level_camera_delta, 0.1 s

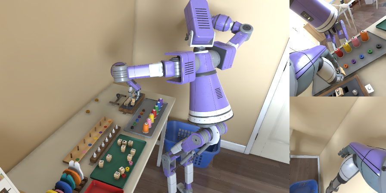R 421 453 1816, 0 100 0, -59 0 80, 96, tips 15 -12 123, 21 106 124, 4 106 125, -13 107 122. L -14 776 1362, 0 100 -1, -95 0 31, 9, tips 15 -29 124, 16 -60 125, 7 -45 63, -10 -42 56. Base. Camera 893, 4 48 87, 100 -8 0

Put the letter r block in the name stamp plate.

R500499500500500500500 L500508553501501499491t502483495i503515494m500500500r500500500 B500500500
